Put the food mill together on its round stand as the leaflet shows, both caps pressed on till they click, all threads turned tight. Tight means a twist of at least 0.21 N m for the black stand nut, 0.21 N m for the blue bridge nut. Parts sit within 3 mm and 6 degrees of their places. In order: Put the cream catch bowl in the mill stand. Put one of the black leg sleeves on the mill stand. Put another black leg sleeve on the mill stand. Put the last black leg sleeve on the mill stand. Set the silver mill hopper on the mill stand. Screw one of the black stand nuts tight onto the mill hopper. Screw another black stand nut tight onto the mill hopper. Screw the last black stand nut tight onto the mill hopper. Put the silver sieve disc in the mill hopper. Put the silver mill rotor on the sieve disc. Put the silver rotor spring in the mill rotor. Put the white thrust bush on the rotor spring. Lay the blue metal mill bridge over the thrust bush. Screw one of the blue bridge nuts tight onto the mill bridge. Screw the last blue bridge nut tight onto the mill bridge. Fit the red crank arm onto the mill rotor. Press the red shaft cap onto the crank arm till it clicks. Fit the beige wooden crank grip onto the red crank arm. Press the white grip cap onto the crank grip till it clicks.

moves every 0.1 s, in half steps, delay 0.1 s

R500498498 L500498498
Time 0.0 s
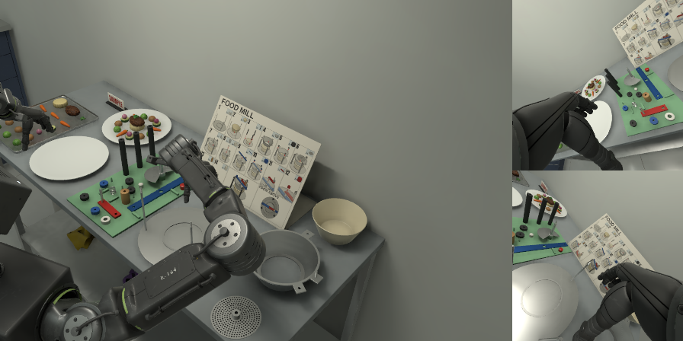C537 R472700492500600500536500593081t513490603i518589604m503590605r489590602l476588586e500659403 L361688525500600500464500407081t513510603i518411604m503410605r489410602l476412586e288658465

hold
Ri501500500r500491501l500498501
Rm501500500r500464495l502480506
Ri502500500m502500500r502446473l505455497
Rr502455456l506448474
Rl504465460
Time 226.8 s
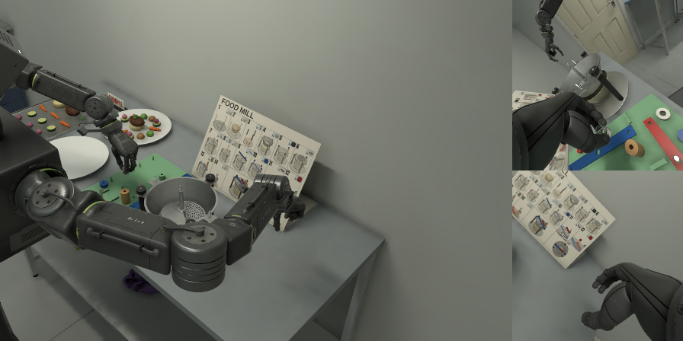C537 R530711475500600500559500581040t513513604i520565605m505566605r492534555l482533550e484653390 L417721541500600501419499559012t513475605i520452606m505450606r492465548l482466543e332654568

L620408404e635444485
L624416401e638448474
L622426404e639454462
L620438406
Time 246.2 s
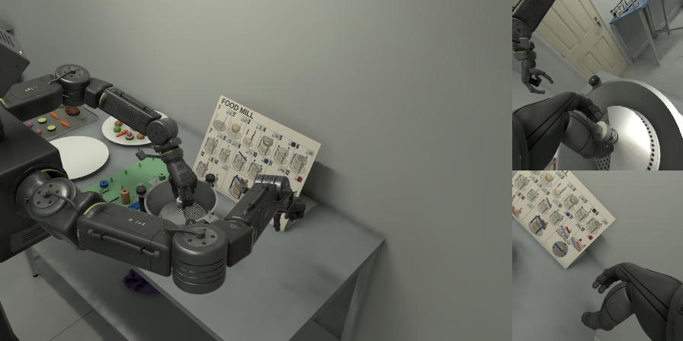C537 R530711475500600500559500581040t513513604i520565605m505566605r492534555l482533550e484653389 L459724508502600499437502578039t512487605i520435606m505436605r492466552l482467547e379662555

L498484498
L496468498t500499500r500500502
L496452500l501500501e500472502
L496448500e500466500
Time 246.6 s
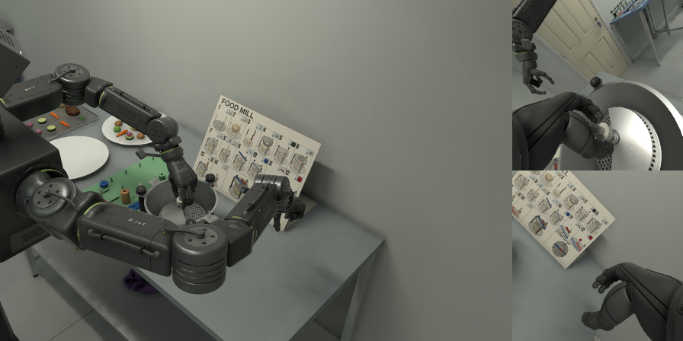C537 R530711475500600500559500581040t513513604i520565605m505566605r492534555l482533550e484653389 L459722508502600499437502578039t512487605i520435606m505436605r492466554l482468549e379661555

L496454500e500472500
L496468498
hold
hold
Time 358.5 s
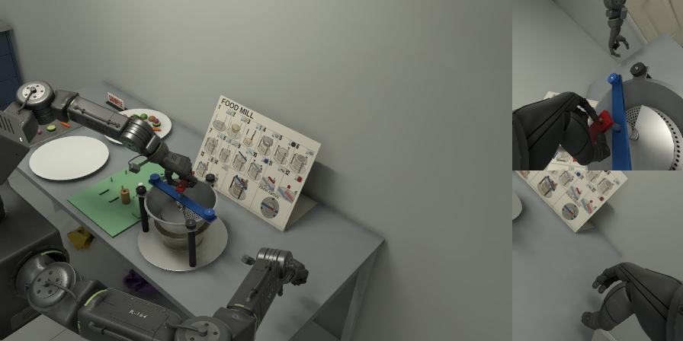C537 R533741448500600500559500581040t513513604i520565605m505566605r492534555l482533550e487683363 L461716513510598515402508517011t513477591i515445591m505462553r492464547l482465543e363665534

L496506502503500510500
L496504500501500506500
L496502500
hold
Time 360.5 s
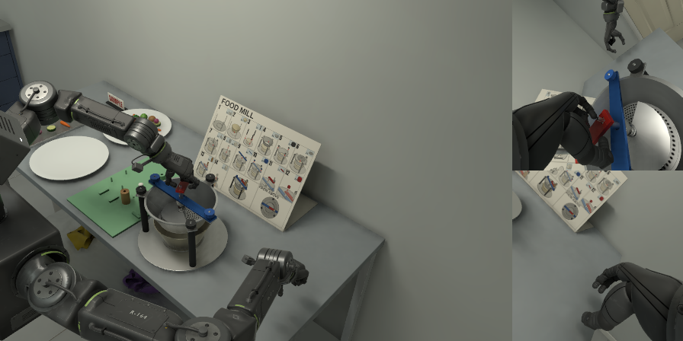C537 R533741448500600500559500581040t513513604i520565605m505566605r492534555l482533550e487683363 L461717513505599516401502517021t514484591i514438591m505463558r492466551l482467546e364665534

L496482498i499500500m500501504r500500503l500500503
L496466498m500500502
L496450498r500500502
L496448500l500500501
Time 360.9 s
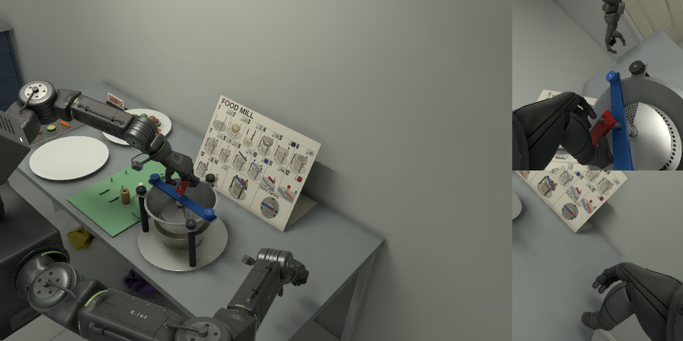C537 R533742448500600500559500581040t513513604i520565605m505566605r492534555l482533550e487683363 L460714513505599515401502517021t514484591i514438591m505464562r492466554l482467549e364664533

L496454500
L496470500
hold
hold
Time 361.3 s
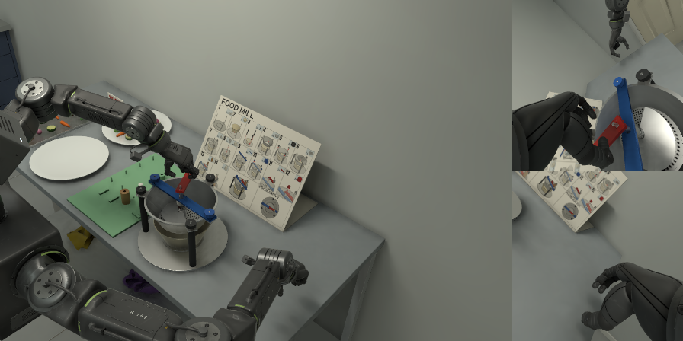C537 R533741448500600500559500581040t513513604i520565605m505566605r492534555l482533550e487683363 L460707513505599516401503517021t514484591i514438591m505463562r492466555l482467550e363662533

hold
hold
Lt500500501i500499502m500500501
Lt500504507i500492509m499499512
Lt501514512i501482513m499489529
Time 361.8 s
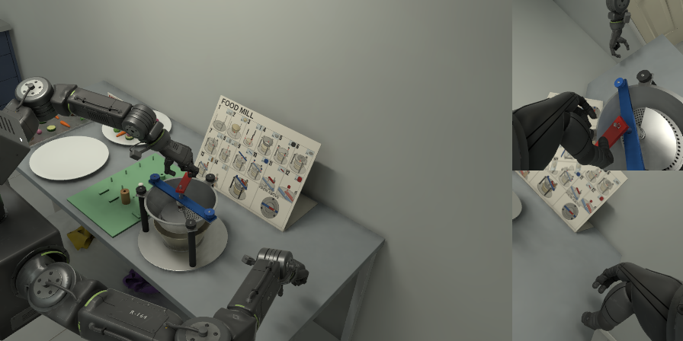C537 R533741448500600500559500581040t513513604i520565605m505566605r492534555l482533550e487683363 L460707513505599516401502517023t514485593i513435595m505464565r492466555l482467550e363662533

Lt501523511i505477510m499463539
Lt500521506i505485504m501454530
Lt498514501i503494501m501461514
Li503497500m501476503
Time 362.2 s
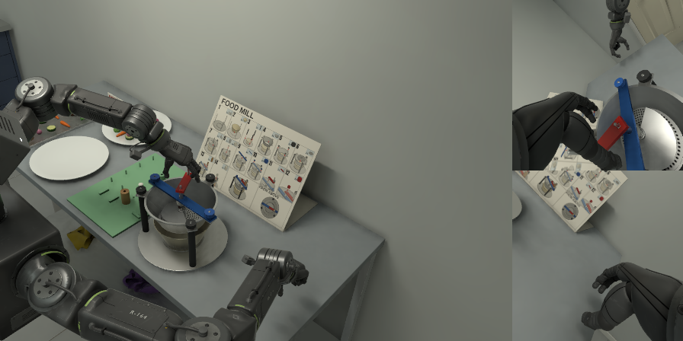C537 R533741448500600500559500581040t513513604i520565605m505566605r492534555l482533550e487683363 L460707513505599516401502517078t514508604i518414605m505422605r492466555l482467550e363662533

hold
hold
Lt500498501i501500500m501500500
Lt500490501i500506501m500507500
Lt500488501i500512501m500511500
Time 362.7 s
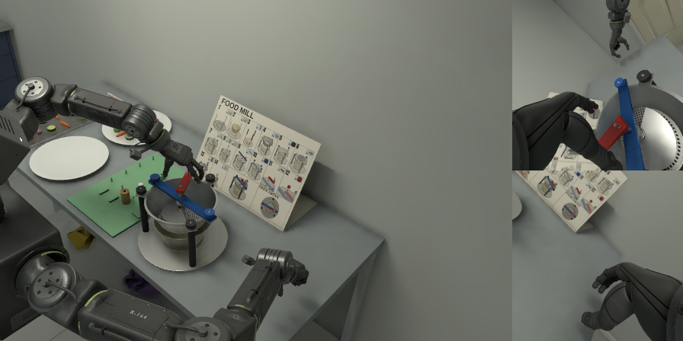C537 R533741448500600500559500581040t513513604i520565605m505566605r492534555l482533550e487683363 L460707513505599516401502517081t513510603i520411604m505411605r492466555l482467550e363662533

Lt500489501i500512501m500511500
Li500511500m500512500
Lt500495500i500510500m500512500
Lt500498499i500509500m500512500
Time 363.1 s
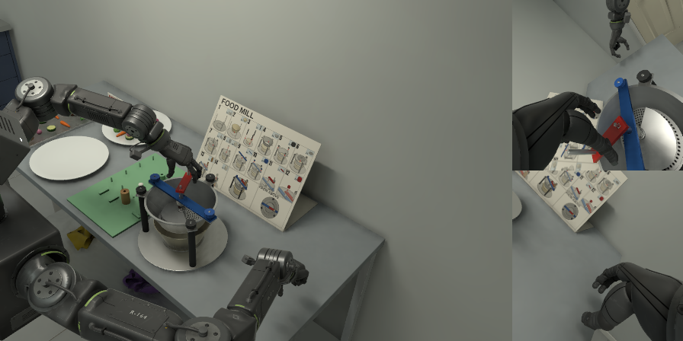C537 R533741448500600500559500581040t513513604i520565605m505566605r492534555l482533550e487683363 L460707513505599516401502517058t513497607i520426606m505426605r492466555l482467550e363662533

Lt500498498i500509500m500505500
Lt500493499i500504500m500505500
Lt500490500i500504500m500504500
Lt500499500i500503500m500503500
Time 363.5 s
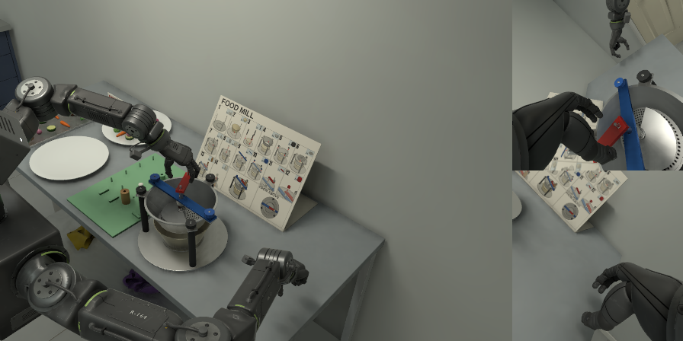C537 R533741448500600500559500581040t513513604i520565605m505566605r492534555l482533550e487683363 L460707513505599516401502517044t513492605i520435606m505435606r492466555l482467550e363662533

Lt500495500i500506499m500505499r500500499l500500499
Li500501500m500501500r500501500l501500500
L492494499t500495499i500501499m500502499
L484488498t500490498i500503499m500503499r500500499l500500499
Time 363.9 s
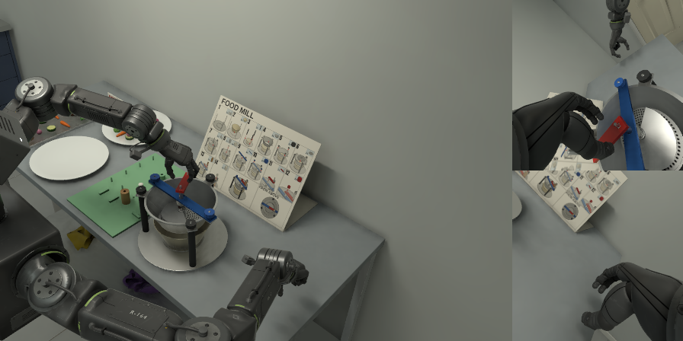C537 R533741448500600500559500581040t513513604i520565605m505566605r492534555l482533550e487683363 L460707513505599516401502517035t513486605i520439605m505439605r492466555l482467550e363662533

L466478504498496500500t500499500i500498500m500499500r500500501l499500500e472486503
L447470514498494500500l499500500e453484507
L438474537496492500500m500497501l500500501e439492513
L438488561496492500500i500499500e436508519
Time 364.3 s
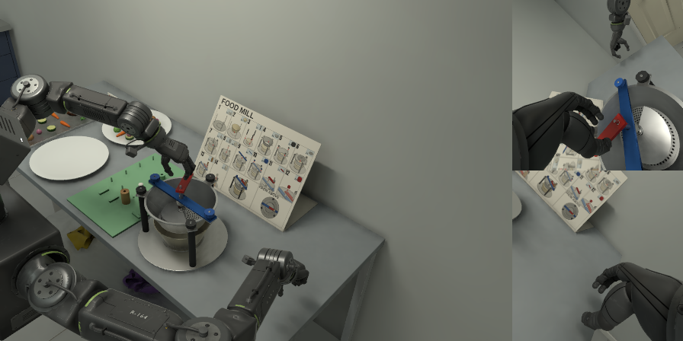C537 R533742448500600500559500581040t513513604i520565605m505566605r492534555l482533550e487684363 L455703514505599515401503515033t513483604i520438605m505438605r492466556l482467550e357659534

L450514592494488501500e446528522
L467542620492484501500e460542523
L483568637490482503500
L498586643490480501500
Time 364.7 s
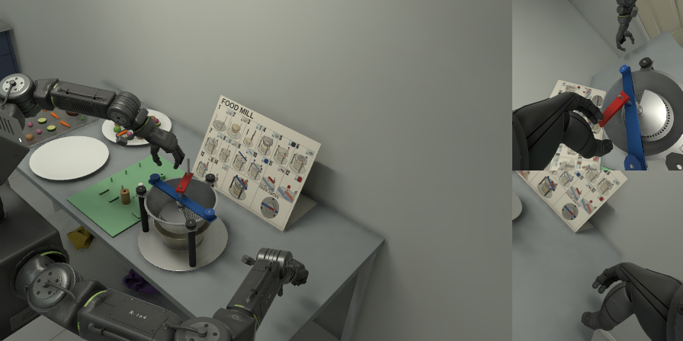C537 R533741448500600500559500581040t513513604i520565605m505566605r492534555l482533550e487684363 L448706529504599512400503508034t513484604i520438605m505438605r492466556l482467550e349665538

L506602640490478501500
L513614635490478501500
L516622623490478501500
L518628609492480501500e552578500
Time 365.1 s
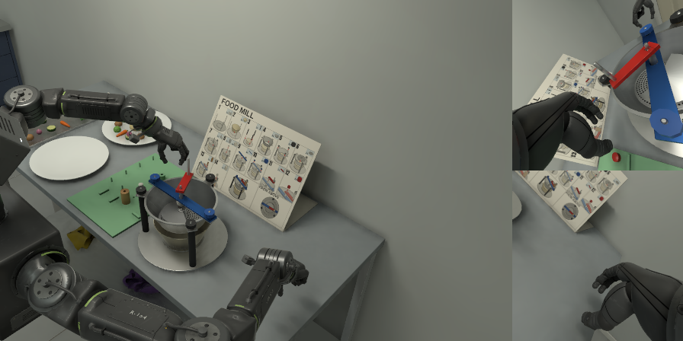C537 R533741448500600500559500581040t513513604i520565605m505566605r492534555l482533550e487684363 L450722551501600505400502496034t513484604i520437605m505438605r492466556l482467550e353677540

L516624585494484501500e554572496
L511614561496486500500e543566493
L506596538498490500500e535554492
L502576520498492500500
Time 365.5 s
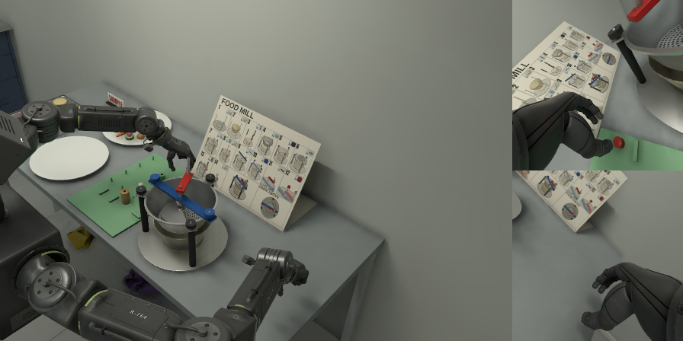C537 R533742448500600500559500581040t513513604i520565605m505566605r492534555l482533550e487684363 L452741565500600501401500487034t513484604i520437605m505438605r492466556l482467550e359688539

L501554508
L500536502
L500522500
L498512500
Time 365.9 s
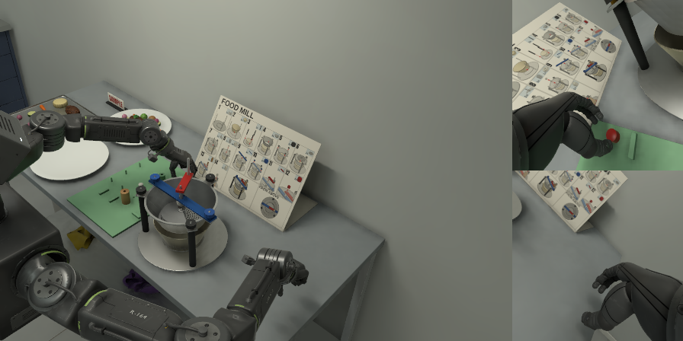C537 R533741448500600500559500581040t513513604i520565605m505566605r492534555l482533550e487684363 L453750566500600500401500485034t513484604i520437605m505438605r492466556l482467550e361691539

L498506498
hold
hold
hold
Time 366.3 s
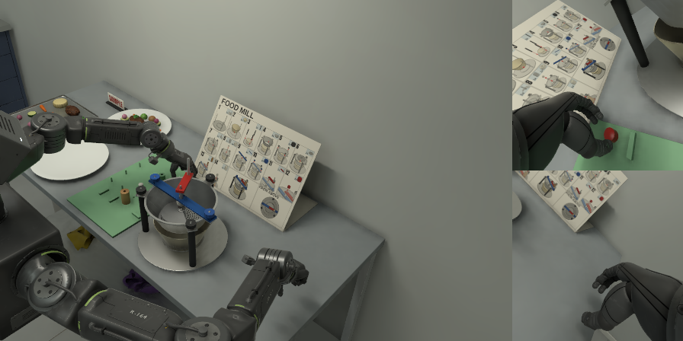C537 R533741448500600500559500581040t513513604i520565605m505566605r492534555l482533550e487684363 L453752566500600500401500485034t513484604i520437605m505438605r492466556l482467550e362692539

L496504498
L494512497
L494522497
L494530497
L496528498
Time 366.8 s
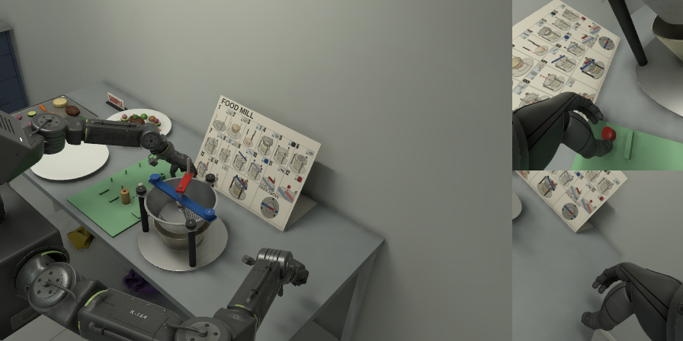C537 R533741448500600500559500581040t513513604i520565605m505566605r492534555l482533550e487684363 L453754566500600500401500485034t513484604i520437605m505438605r492466556l482467550e361694538

L496522498
hold
hold
hold
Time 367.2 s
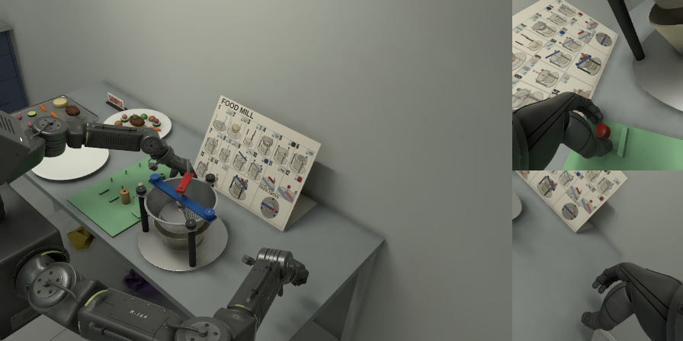C537 R533742448500600500559500581040t513513604i520565605m505566605r492534555l482533550e487684363 L452758566500600500401500485034t513484604i520437605m505438605r492466556l482467550e362695538

hold
Lt500494500i500505500m500505500
hold
Li500505500m500505500
Lt500495500i500505500m500505500
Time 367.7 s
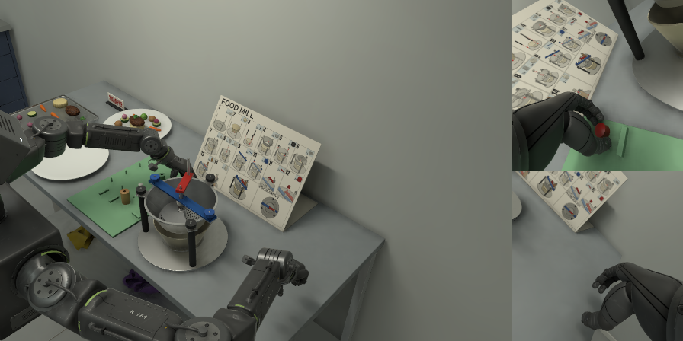C537 R533741448500600500559500581040t513513604i520565605m505566605r492534555l482533550e487684363 L452758566500600500401500485025t513479604i520442605m505442605r492466556l482467550e362695538

Lt500496500i500505500m500505500
Lt500496500i500505500m500505500
Lt500498500i500505500
Lt500501500i500505500m500500499
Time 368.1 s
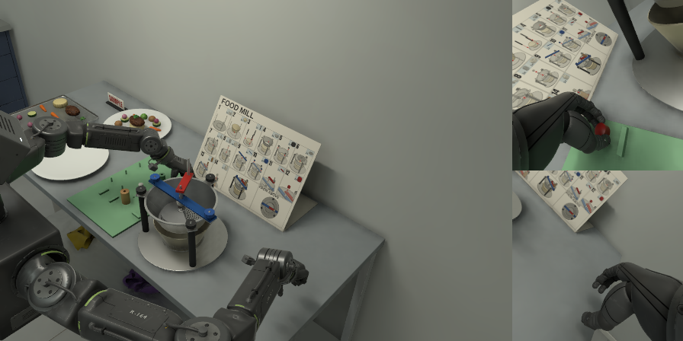C537 R533741448500600500559500581040t513513604i520565605m505566605r492534555l482533550e487684363 L452758566500600500401500485018t513477605i520447605m505446606r492466556l482467550e362695538

Li500506500
Lt500494499i500501500m500503499r500500499
Lt501488497i499502499m500506499r500500498l500500498
Lt501489497i499500498m500505499r500500497l501500498
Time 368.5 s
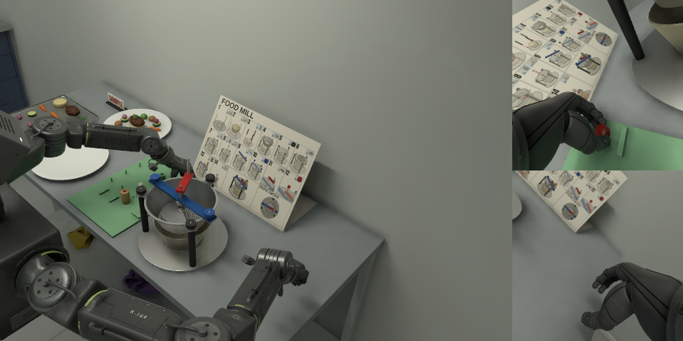C537 R533741448500600500559500581040t513513604i520565605m505566605r492534555l482533550e487684363 L452758566500600500401500485016t513476605i520449606m505447605r492466555l482467550e362695538

L498494498i499503498
L498482498m500506498r500500497l501499498
L495458494t500492498
L492428487r500500498l500500498
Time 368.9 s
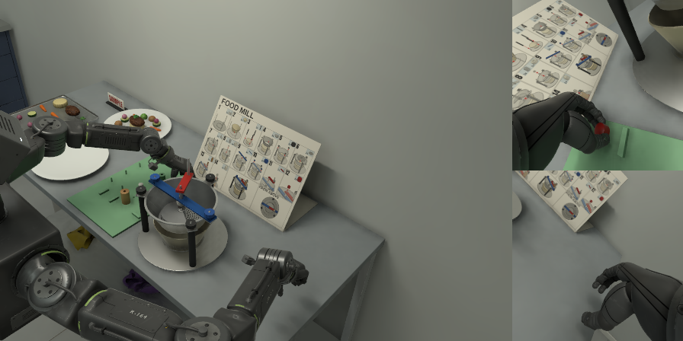C537 R533742448500600500559500581040t513513604i520565605m505566605r492534555l482533550e487684363 L452756566500600500401500485015t513475604i520449605m506447606r492466552l483467547e361694539

Re500498504 L488398469r500500498l500500498e473436509
L482372444e461416508
L476360416t500491498m499506497r500500498l500500498e454406505
L472358394t501489497i499504499m499507497r499499498e450406500
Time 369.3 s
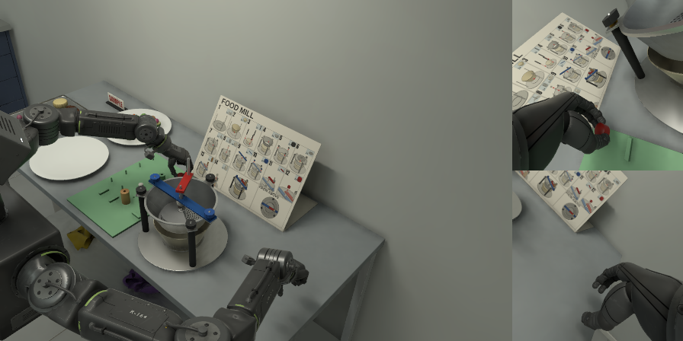C537 R533742448500600500559500581040t513513604i520565605m505566605r492534555l482533550e487683363 L451738559500600500401500485015t513475604i520449605m506447606r492467550l482467545e355682540

L470364377t501488497i499505499l500499498e457414495
L473374364e466416488
L478384356t500488497r500499499e480420482
L485394349m500507497r500499499l500499499
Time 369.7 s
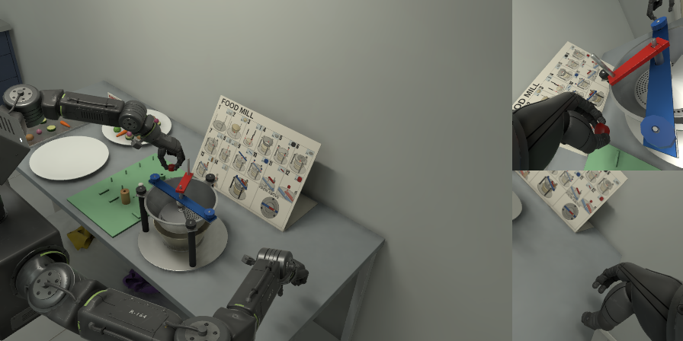C537 R533741448500600500559500581040t513513604i520565605m505566605r492534555l482533550e487683363 L447717538500600501401501485014t513475604i520449605m505447605r491465548l482466543e349668539

L499406349
L516424357
L537446381
L554470409e575466467
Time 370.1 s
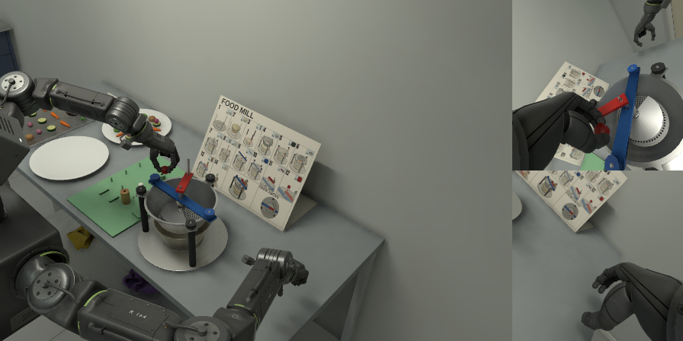C537 R533741448500600500559500581040t513513604i520565605m505566605r492534555l482533550e487683363 L449704516500600501401500484014t513475604i520449605m505447605r492465548l482465543e353658534

L562492441e575484471
L557506469e564498479
L541516487e545508487
L520518496
